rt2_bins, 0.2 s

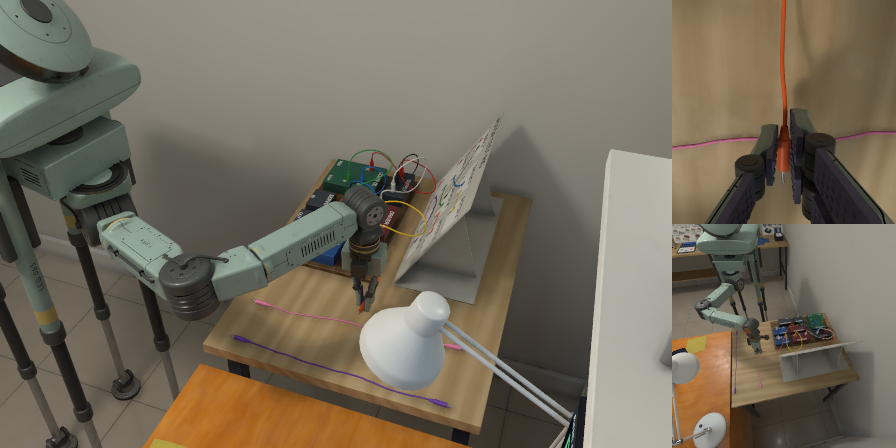R 744 223 61, 3 1 -100, 97 24 3, 9. Base. Camera 1243 -664 1059, -43 66 -61, 84 54 0

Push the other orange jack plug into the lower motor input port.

0 116 139 166 133 113 97 255 128 128 128
